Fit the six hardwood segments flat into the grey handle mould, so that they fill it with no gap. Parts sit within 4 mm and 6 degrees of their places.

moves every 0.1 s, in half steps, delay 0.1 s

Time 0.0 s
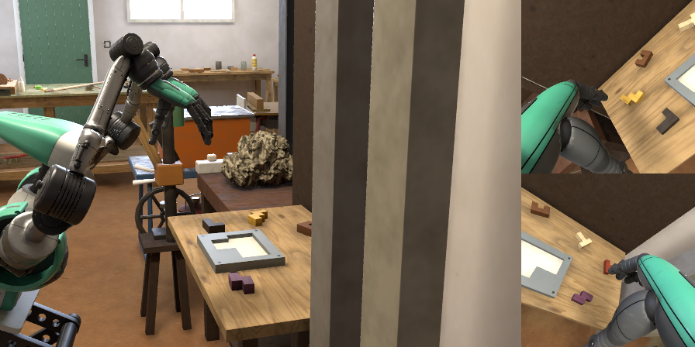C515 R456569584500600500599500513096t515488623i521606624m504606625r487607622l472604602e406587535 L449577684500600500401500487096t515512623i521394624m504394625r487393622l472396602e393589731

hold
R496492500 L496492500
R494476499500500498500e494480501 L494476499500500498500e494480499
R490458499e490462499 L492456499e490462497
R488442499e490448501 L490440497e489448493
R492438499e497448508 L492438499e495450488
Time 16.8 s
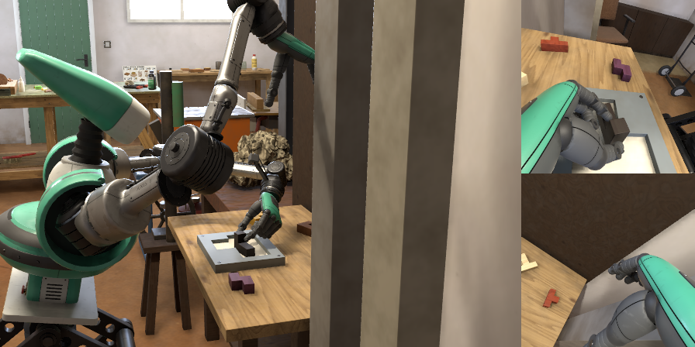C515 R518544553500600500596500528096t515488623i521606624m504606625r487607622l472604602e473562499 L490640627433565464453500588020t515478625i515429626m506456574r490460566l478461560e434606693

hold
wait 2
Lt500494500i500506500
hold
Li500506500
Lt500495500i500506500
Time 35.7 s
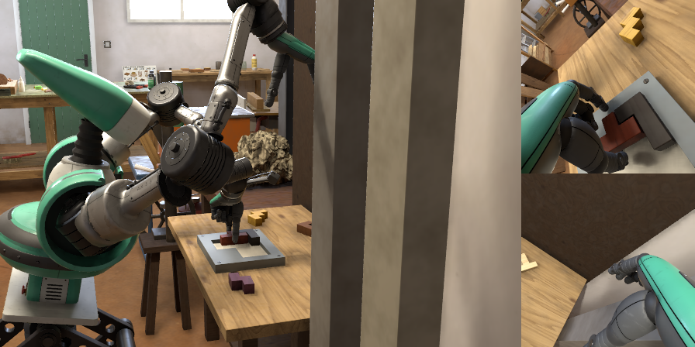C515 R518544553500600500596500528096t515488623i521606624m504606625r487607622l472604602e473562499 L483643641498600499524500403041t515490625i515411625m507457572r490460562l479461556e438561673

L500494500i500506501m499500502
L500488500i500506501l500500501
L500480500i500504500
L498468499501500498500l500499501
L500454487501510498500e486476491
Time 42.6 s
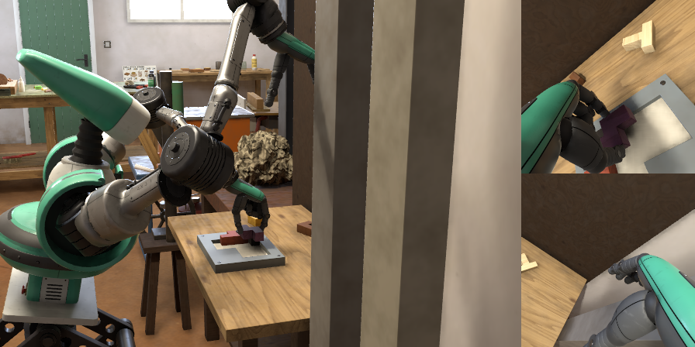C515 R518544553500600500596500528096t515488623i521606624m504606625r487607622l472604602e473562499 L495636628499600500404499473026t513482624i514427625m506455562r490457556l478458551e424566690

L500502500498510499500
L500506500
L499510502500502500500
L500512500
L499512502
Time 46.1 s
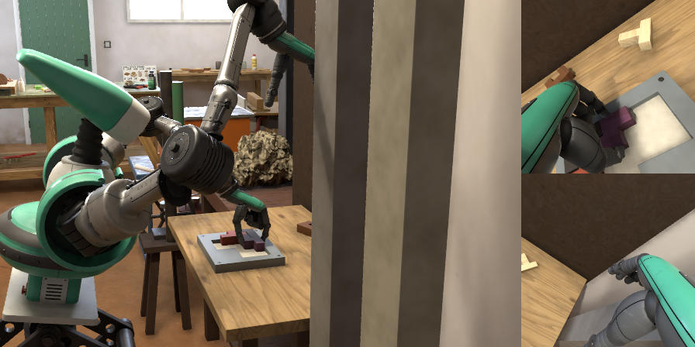C515 R518544553500600500596500528096t515488623i521606624m504606625r487607622l472604602e473562499 L496643629502599487404499474026t514482624i514427625m506455562r490457556l478458551e422573696

Lt502463488i506535487
Lt501481496i503518496
Lt500501500i498500500
Li497499500
Lt500501500i498498500
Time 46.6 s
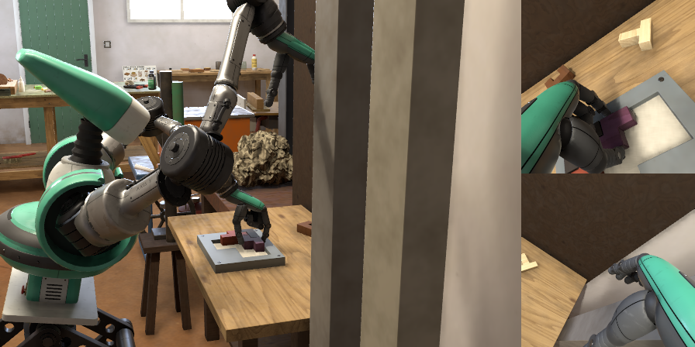C515 R518544553500600500596500528096t515488623i521606624m504606625r487607622l472604602e473562499 L496643629503599488404499474029t514485624i515426625m506455562r490457556l478458551e422573696

L499500502t500501500i499498500
Lt500502500i499496500
Lt501507500i500490500m500501505r500501502l500501501
Lt501505500i501489500m500502507r500502506l501502505
Lt501502500i502490500m500501509r500501504l500502504
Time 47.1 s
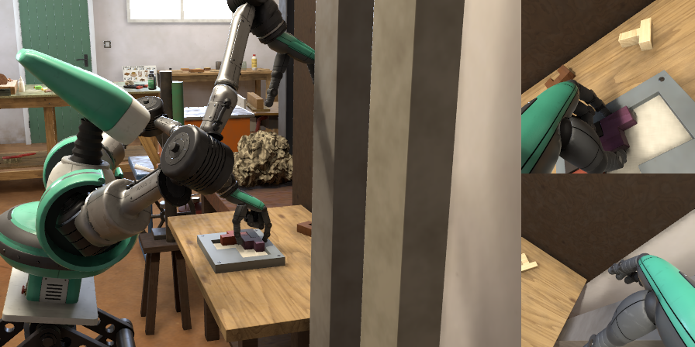C515 R518544553500600500596500528096t515488623i521606624m504606625r487607622l472604602e473562499 L496643629502599488404499474039t515490624i514416625m506457567r490458558l478459553e422573696

Lm500500506r501503504l501501506
Lt500499500m500499504r501502504
L498500499t500499500i500500499l501501504
L498498499i499503500m500500502r500500502l500500502
Li499505500m500500501r499500502l500500501
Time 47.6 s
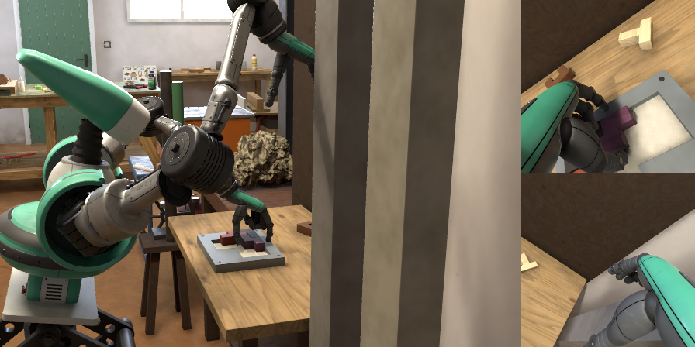C515 R518544553500600500596500528096t515488623i521606624m504606625r487607622l472604602e473562499 L496643629502599487404499474040t515489624i515413625m506456574r491461564l479461559e422573696

L500492500i500505501
L500488500r500499501
L500478500503500499500i500501500r500499501
L501466498506500501500
L500452513510498502500
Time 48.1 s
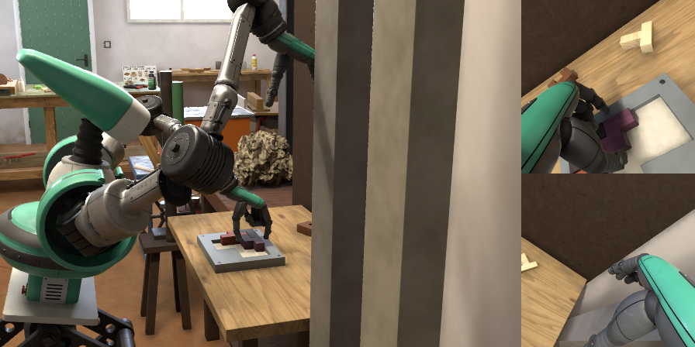C515 R518544553500600500596500528096t515488623i521606624m504606625r487607622l472604602e473562499 L496639629502599489404500474037t515489624i515417625m506456574r490460566l479461560e421571695

L500438538512496503500
L502446572512492503500e458488514
L503470598511490505500e452502522
L503494616509488504500e449520529
L505502622505486503500e445530534
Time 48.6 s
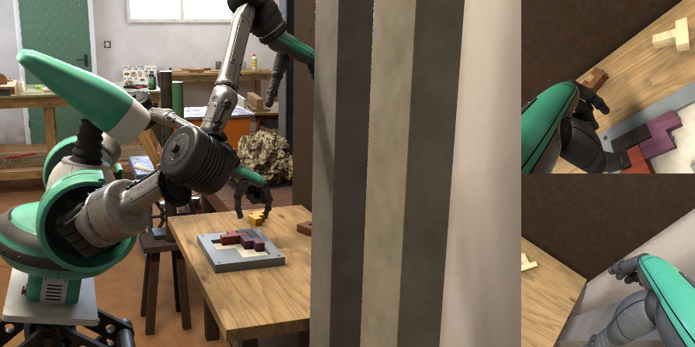C515 R518544553500600500596500528096t515488623i521606624m504606625r487607622l472604602e473562499 L497629648500600499406499467037t515489624i515417625m506456574r490460566l479461560e411571700

L503504621502484501500e446534530
L501504620500484500500e448534526
L501504620500484500500e452534522
L503506621503486499500
L504516605503488499500
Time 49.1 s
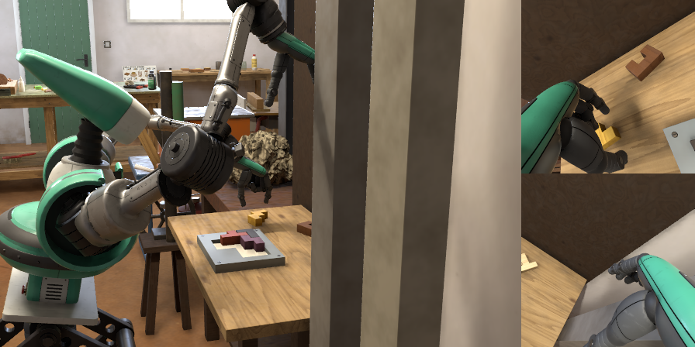C515 R518544553500600500596500528096t515488623i521606624m504606625r487607622l472604602e473562499 L498631679499600499411499455037t515489624i515417625m506456574r490460566l479461560e399580706

L503528583500490500500
L500536551
L500532520
L499522502
hold
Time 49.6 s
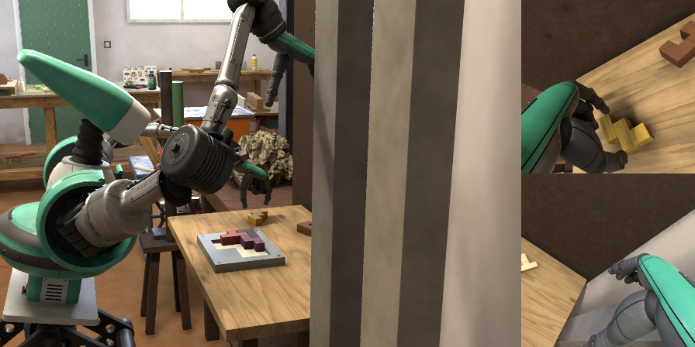C515 R518544553500600500596500528096t515488623i521606624m504606625r487607622l472604602e473562499 L499638691499600499413499451037t515489624i515417625m506456574r490460566l479461560e396584708

hold
hold
L501508498
L504516497503500499500
L504526497
L504530497
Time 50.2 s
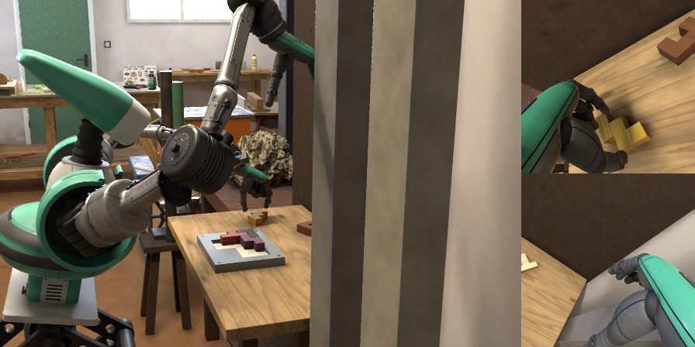C515 R518544553500600500596500528096t515488623i521606624m504606625r487607622l472604602e473562499 L499640691500600500413500451037t515489624i515417625m506456574r490460566l479461560e397585708

L501530498
L499524497
L499514497
L500508500e501512503
hold
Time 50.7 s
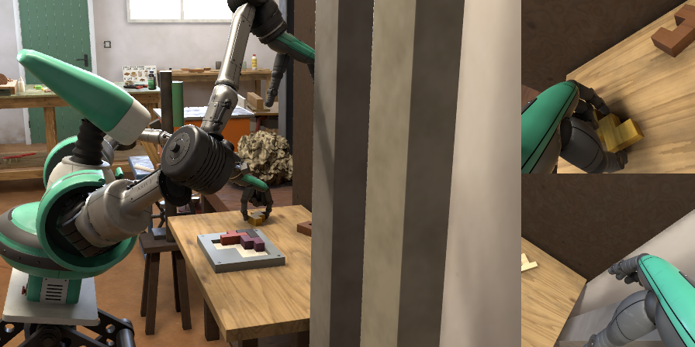C515 R518544553500600500596500528096t515488623i521606624m504606625r487607622l472604602e473562499 L499646690500600500413500451037t515489624i515417625m506456574r490460566l479461560e398587708

hold
L500498500
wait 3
Lt500496500i500505500
hold
Lt500496500i500505500
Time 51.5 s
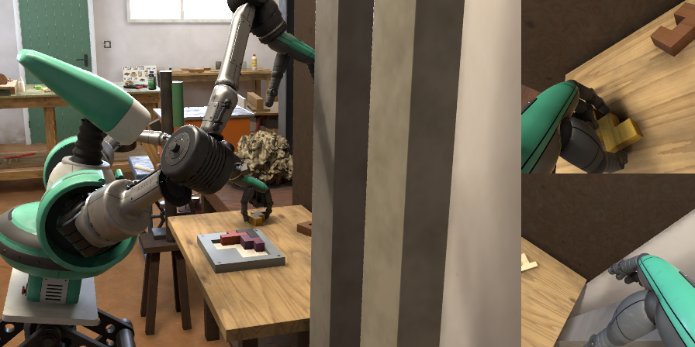C515 R518544553500600500596500528096t515488623i521606624m504606625r487607622l472604602e473562499 L499647690500600500413500451034t515487624i515420625m506456574r490460566l479461560e398588708

Lt500496500i500505500
Li500505500
Lt500496500i500501500
Lt501493499i501507499r500500499
Lt502479496i503521495m500500497r500500497l500500498
Lt503466490i505534489l501500497
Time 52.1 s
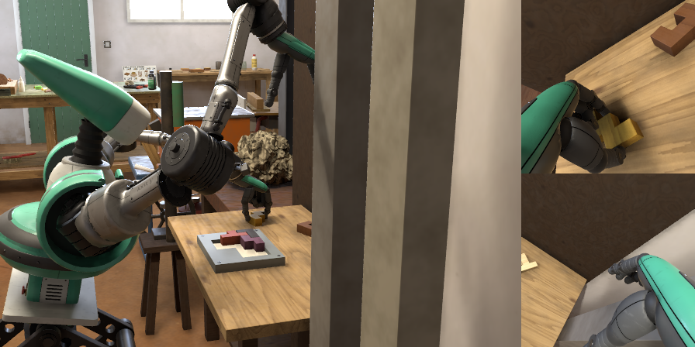C515 R518544553500600500596500528096t515488623i521606624m504606625r487607622l472604602e473562499 L499647690500600500413500451027t515482624i515425625m506456573r490460565l478461559e398588708

Lt503463488i505536487m500500497r500500497
Lt503462487i503537486m500500497r500500497l501499497
Lm500500497r500500497
L500490500m500500497r500500497l500500498
L500472500500498500500m500500497r500499497l500500498
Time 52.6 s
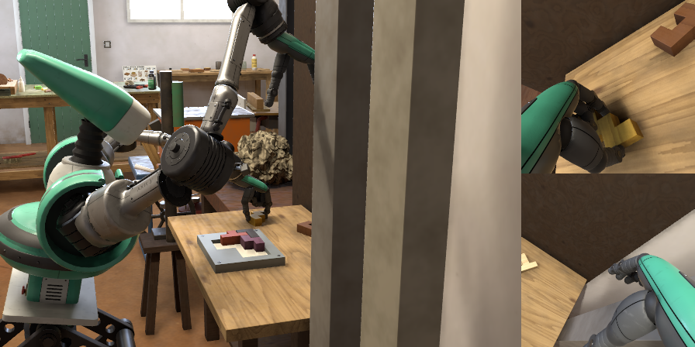C515 R518544553500600500596500528096t515488623i521606624m504606625r487607622l472604602e473562499 L499646690500600500413500451025t515481624i516426625m506456568r490460560l479460555e398588708

L499446493500506500500
L496420480500520500500t505463487m500500497r500499498l500499498
L491420458500538500500
L485442429500554500500m500499497r500499498l500499498
L483470408500566500500e489492499
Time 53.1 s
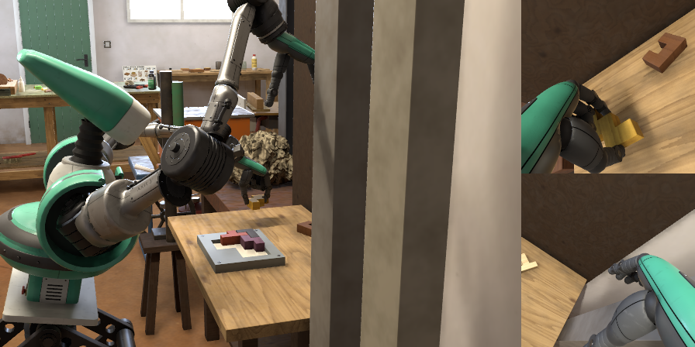C515 R518544553500600500596500528096t515488623i521606624m504606625r487607622l472604602e473562499 L498631682500600500404500472025t515481624i516426625m506456564r490459557l478459552e395586708

L485486405500572500500
L488496408499576502500r499499499
L486502412497578501500
L488500413497578501500
L487500410498576499500
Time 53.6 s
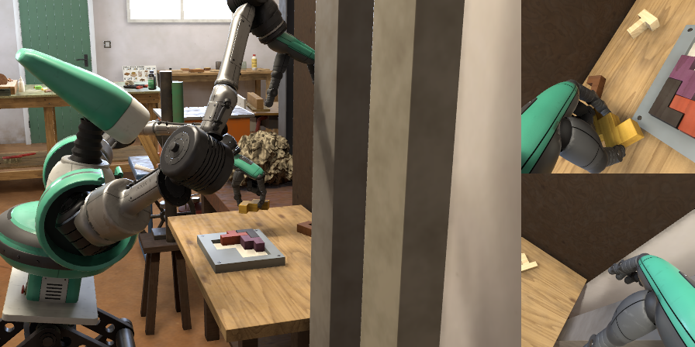C515 R518544553500600500596500528096t515488623i521606624m504606625r487607622l472604602e473562499 L493629659499600501407499537026t515481624i516426625m506455563r490458556l478459551e397585708

L486500407498576499500e542490491
L486504407497576501500e552488487
L487504406499574502500e563490483
L487504401499572502500e572494478
L487510406498564499500e569494475
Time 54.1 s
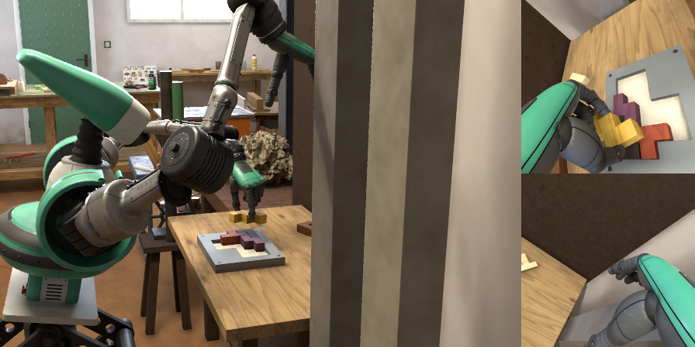C515 R518544553500600500596500528096t515488623i521606624m504606625r487607622l472604602e473562499 L490629635500600501449499586026t515481624i516426625m506455563r490458556l478459551e411582704

L487520419498550499500
L490528445497532501500
L493528472499514502500
L497522492
hold
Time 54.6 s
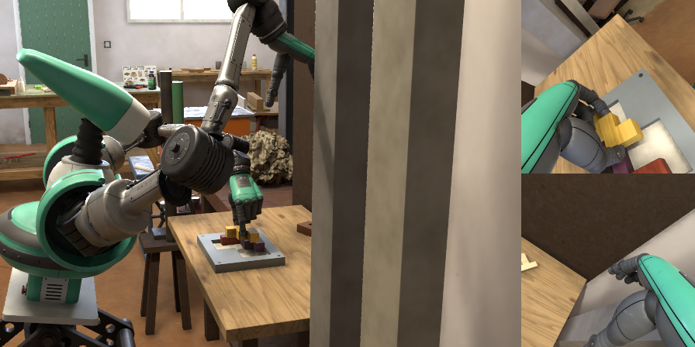C515 R518544553500600500596500528096t515488623i521606624m504606625r487607622l472604602e473562499 L487635623499600501473499596026t515481624i516426625m506455563r490458556l478459551e420583700

hold
hold
hold
L498500504499498497500
L498502504
L496506503498498499500
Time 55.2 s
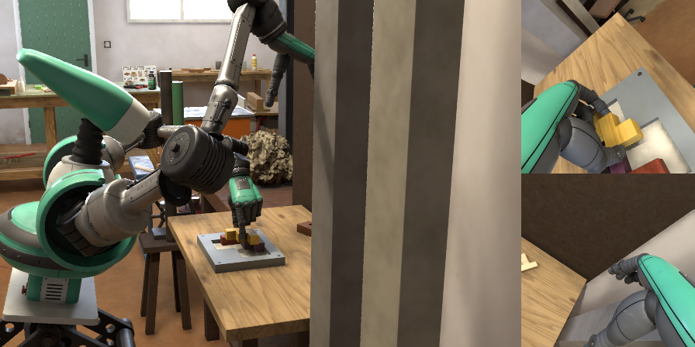C515 R518544553500600500596500528096t515488623i521606624m504606625r487607622l472604602e473562499 L487636623501600500471500596026t515481624i516426625m506455563r490458556l478459551e419584701

L497510501
L498512499t505463487r500499500
L500510500
L500510500
L501510503
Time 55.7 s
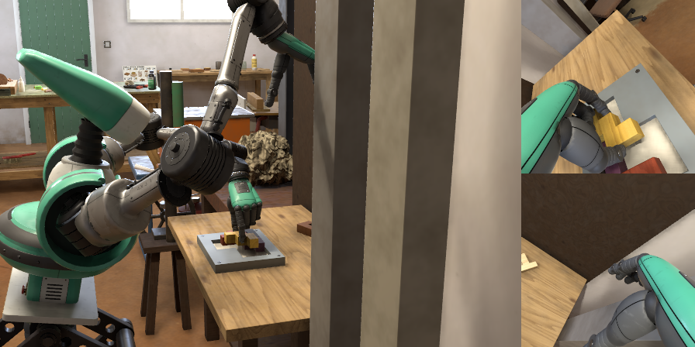C515 R518544553500600500596500528096t515488623i521606624m504606625r487607622l472604602e473562499 L487639624500600499471501596026t517481624i516426625m506455563r490457556l478459551e419585701

L501512503
L502510501
L500510500
L500512500
L498512499
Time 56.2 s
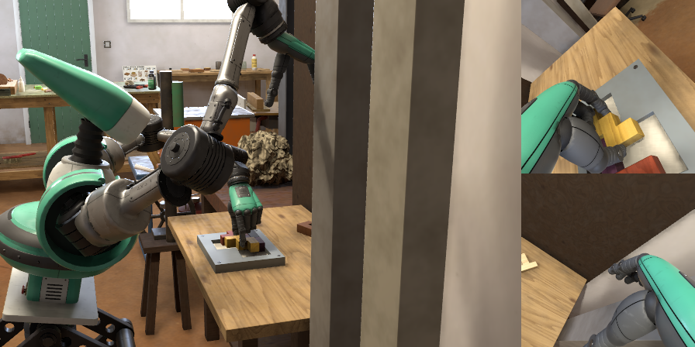C515 R518544553500600500596500528096t515488623i521606624m504606625r487607622l472604602e473562499 L487642624500600499471501596026t517481624i516426625m506455563r490457556l478459551e419587701

L499512497
L499508497
L498504499
hold
L500500500
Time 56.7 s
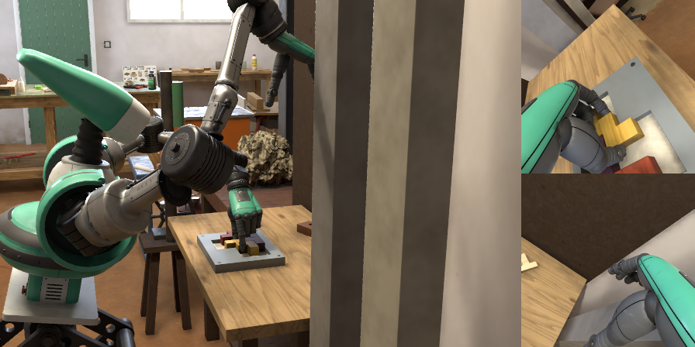C515 R518544553500600500596500528096t515488623i521606624m504606625r487607622l472604602e473562499 L487644624500600499471501596026t517481624i516426625m506455563r490457556l478459551e419587701

hold
L500500500
Lt503468491i503532490
Lt501486497i501514497
Lt500501500i501500500
Lt500501500i501499500
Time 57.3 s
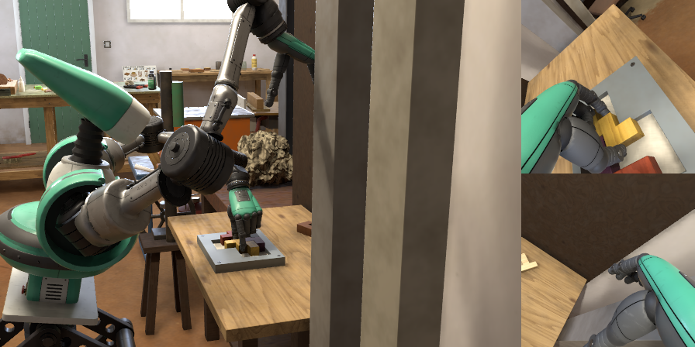C515 R518544553500600500596500528096t515488623i521606624m504606625r487607622l472604602e473562499 L487644624500600500471501596027t517482624i515425625m506455563r490457556l478459551e419587701

Lt500501500i500499500
Lt500501500i500499500
Lt500504500i500496500m500500501
Lt499509500i500491500m500501505r500500503l500501504
Lt498506500i499493500m500500506r500501504l500501503
Lt498502500i499498500m500500506r500502507l501502506
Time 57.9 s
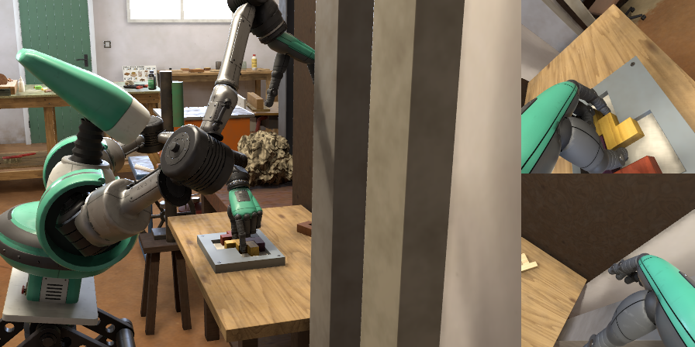C515 R518544553500600500596500528096t515488623i521606624m504606625r487607622l472604602e473562499 L487644624500600499471501596038t516490624i516417625m506456566r490457558l478459553e419587701

Lt499499500i499502500m500500506l501501504
Lm500501505r500500503l500500503
L498496499t500499500r500500502l500500502
L498490499
L500484500
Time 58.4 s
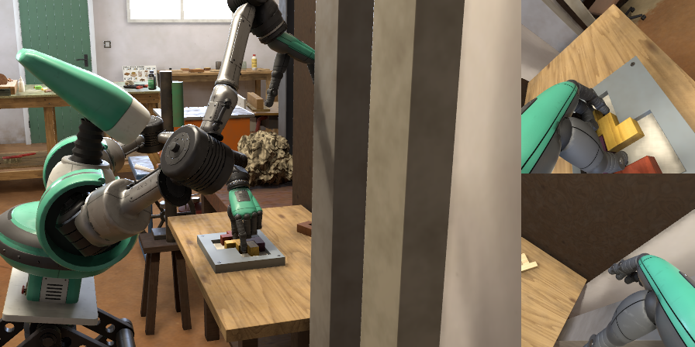C515 R518544553500600500596500528096t515488623i521606624m504606625r487607622l472604602e473562499 L487643623500600499471501596037t515490624i515418625m506457574r490459564l478461559e419587701

L500474500r500501501e496486500
L503464499e496480498
L521450492502490501500r500501501
L545438484502478501500
L575450476500464500500
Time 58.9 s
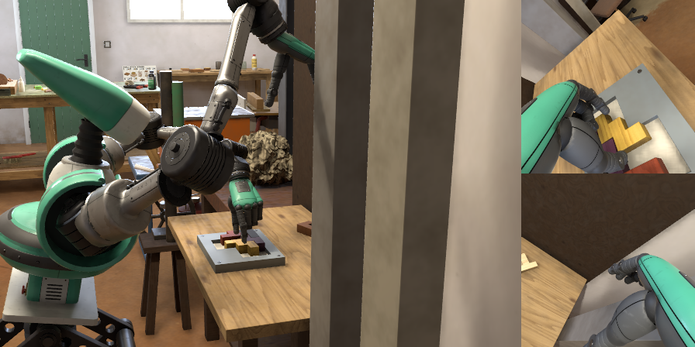C515 R518544553500600500596500528096t515488623i521606624m504606625r487607622l472604602e473562499 L490634623500600500467500594037t515489624i515418625m506457574r490460566l478461559e421582699

L597474472500452500500e554464455
L608494473500446500500e559458444
L607500475501442498500
L608500473501440498500
L607502470501440498500
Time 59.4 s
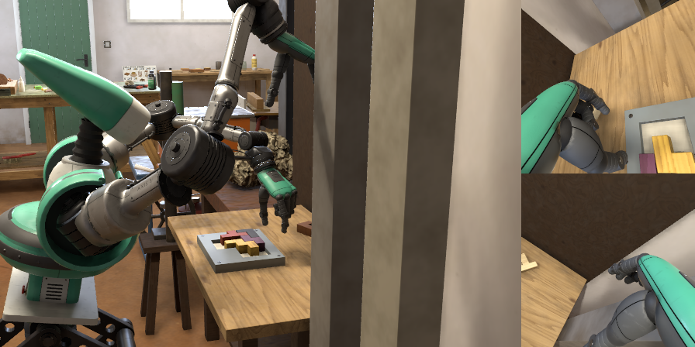C515 R518544553500600500596500528096t515488623i521606624m504606625r487607622l472604602e473562499 L515629616499600500430499571037t515489624i515418625m506457574r490460566l478461559e436572685

L609504469501442498500e560472409
L609510469502444496500e561480398
L594522473502454496500
L573532477500464496500e547524433
L541538488499478497500
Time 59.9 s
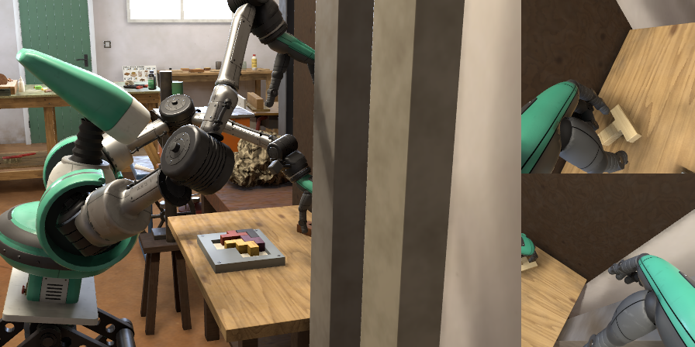C515 R518544553500600500596500528096t515488623i521606624m504606625r487607622l472604602e473562499 L540633608499600500406499533037t515489624i515418625m506457574r490460566l478461559e450571663

L515534496
L501522503501498498500
L499508502
hold
hold
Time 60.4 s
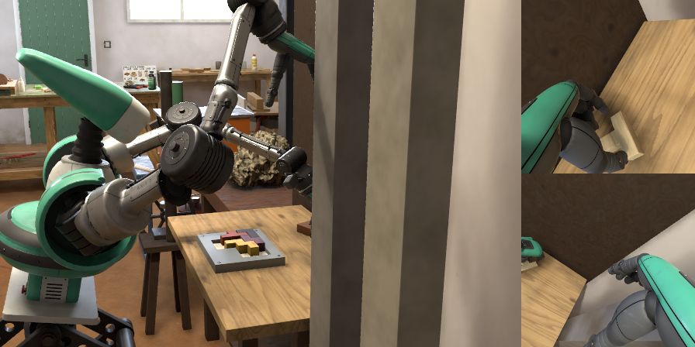C515 R518544553500600500596500528096t515488623i521606624m504606625r487607622l472604602e473562499 L544638607500600500404500527037t515489624i515418625m506457574r490460566l478461559e452574661

L500502500t500502500i500498500
L500506500t500507500i500492500
L500512500t500512500i500488500
L500516500e505514504
L500522500e506522505
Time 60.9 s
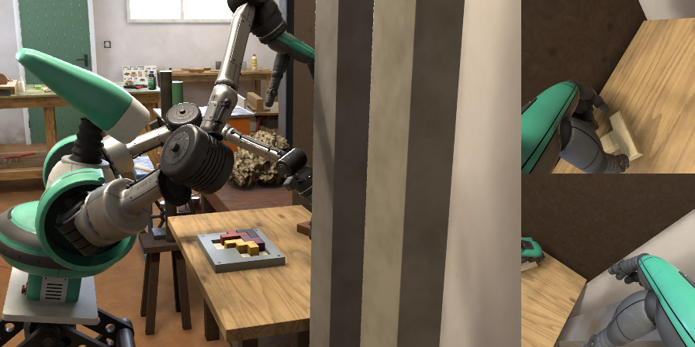C515 R518544553500600500596500528096t515488623i521606624m504606625r487607622l472604602e473562499 L544640607500600500404500527051t515498625i515408626m506457574r490460566l478461559e452575661

L500526500e506522505
L500524500e502516505
L497522501
L500512500
L498508499
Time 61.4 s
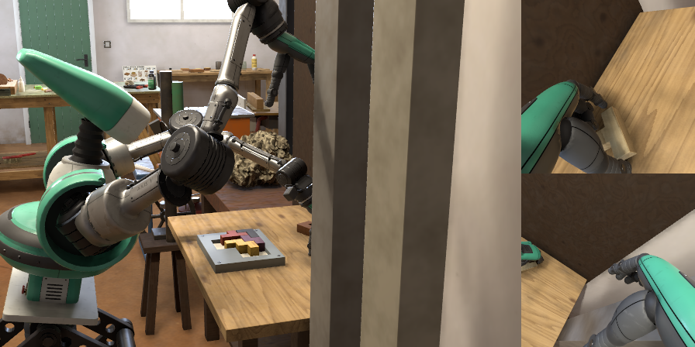C515 R518544553500600500596500528096t515488623i521606624m504606625r487607622l472604602e473562499 L544645607500600500404500527055t515501624i515405625m506457574r490460566l478461559e453579662

L501504498
hold
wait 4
Lt500495500i500505500
hold
Lt500495500i500505500
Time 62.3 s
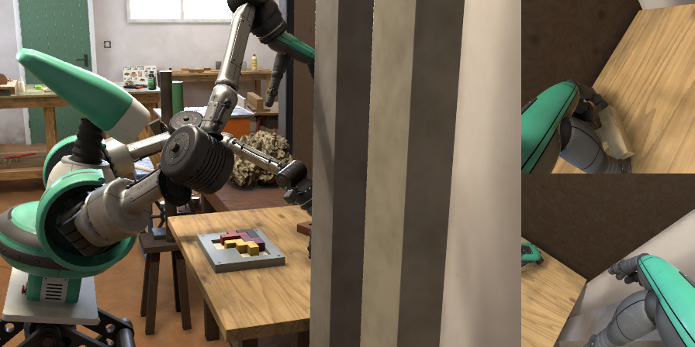C515 R518544553500600500596500528096t515488623i521606624m504606625r487607622l472604602e473562499 L544646606500600500404500527051t515499624i515408625m506457574r490460566l478461559e453579662

Lt500495500i500505500
Lt500495500i500505500
Lt500499500i500501500
Lt501486500i501514500m500500499r500500499l501500499
Lt502470497i503529497m500500497r500500497l501500497
Lt503460493i504540492
Lm500500497r500500497l501500497
Lt502460492i503540491m500500497r500500497
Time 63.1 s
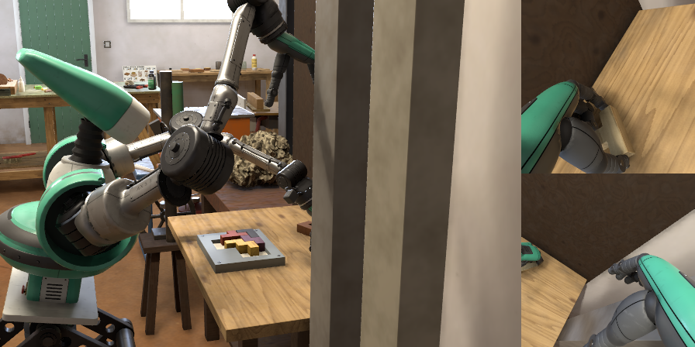C515 R518544553500600500596500528096t515488623i521606624m504606625r487607622l472604602e473562499 L544646606500600500404500527043t515493625i516414626m506457571r490460563l479461556e453579662

Lm500500497l500499498
L498490499m500500497r500500497l500500498
L498472499
L490446502500504500500m500500497r500499497l500499498
L477420507500512500500
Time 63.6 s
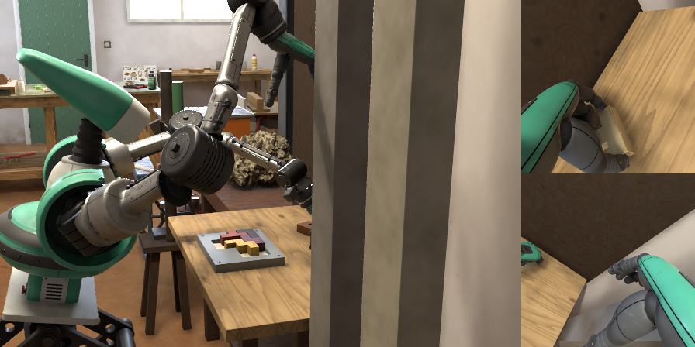C515 R518544553500600500596500528096t515488623i521606624m504606625r487607622l472604602e473562499 L544643606500600500404500527043t515493625i514414625m506457567r490460559l479460553e452577663

L449418516500522500500e462464548
L413444526500534500500m500499498r500499499l500499499e444472578
L390474532502544501500e434492593
L384490536499550502500e429510595
L386498537499552502500m500499499r500499499l500500499
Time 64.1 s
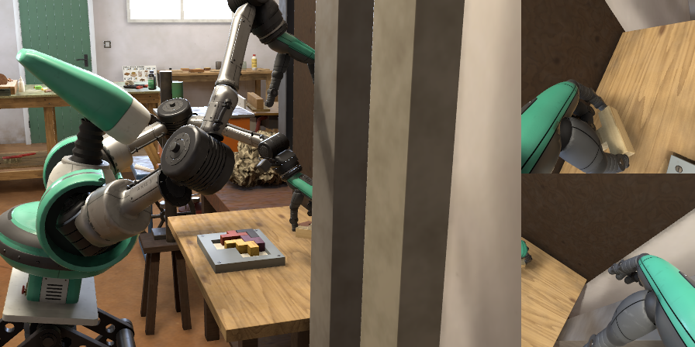C515 R518544553500600500596500528096t515488623i521606624m504606625r487607622l472604602e473562499 L526629612501600501414501551043t515493625i514414625m506456563r490459557l478458551e439573682

L386502535501554503500
L385502533501554503500
L382502531500554504500r499499499e430536560
L378500534498552504500e424532553
L380500534499548502500e421530547
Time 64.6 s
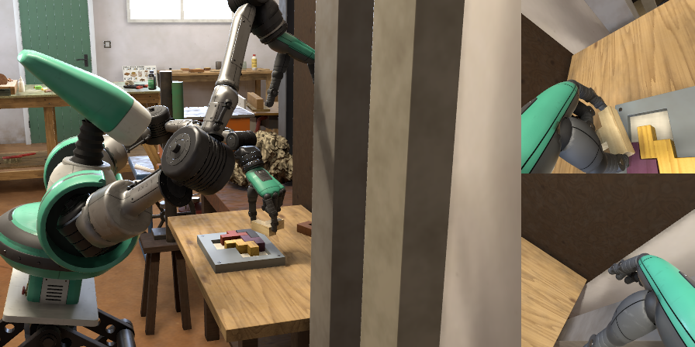C515 R518544553500600500596500528096t515488623i521606624m504606625r487607622l472604602e473562499 L496629621501600501446500584044t515493625i514414625m506455563r490458556l478458551e420581700

L390508532501540503500e425530538
L408514527501532503500e436528528
L435522520500520504500e454522518
L468526512
L489522504
